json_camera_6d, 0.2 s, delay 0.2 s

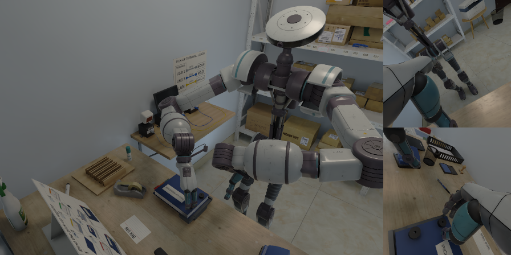R -8 311 1034, -1 85 53, 8 53 -85, 35, tips 18 32 152, 34 87 154, 9 87 154. L 207 254 1036, -1 85 53, -65 40 -65, 119, tips 21 38 137, 30 -152 137, 6 -153 139. Base. Camera 916, 1 -85 -52
{"right": {"position": [-0.008, 0.311, 1.034], "rotation": [0.997, -0.030, 0.072, 0.077, 0.528, -0.846], "gripper": 0.035, "thumb": [0.018, 0.032, 0.152], "index": [0.034, 0.087, 0.154], "middle": [0.009, 0.087, 0.154]}, "left": {"position": [0.207, 0.254, 1.036], "rotation": [0.760, 0.351, -0.547, -0.650, 0.400, -0.646], "gripper": 0.119, "thumb": [0.021, 0.038, 0.137], "index": [0.030, -0.152, 0.137], "middle": [0.006, -0.153, 0.139]}, "base": [0.000, 0.000, 0.000]}

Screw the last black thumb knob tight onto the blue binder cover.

{"right": {"position": [-0.020, 0.232, 1.035], "rotation": [0.895, -0.227, 0.383, 0.445, 0.478, -0.757], "gripper": 0.037, "thumb": [0.020, 0.030, 0.153], "index": [0.034, 0.087, 0.154], "middle": [0.009, 0.087, 0.154]}, "left": {"position": [0.207, 0.254, 1.036], "rotation": [0.760, 0.351, -0.547, -0.650, 0.400, -0.646], "gripper": 0.119, "thumb": [0.022, 0.037, 0.136], "index": [0.030, -0.153, 0.138], "middle": [0.005, -0.154, 0.139]}, "base": [0.000, 0.000, 0.000]}
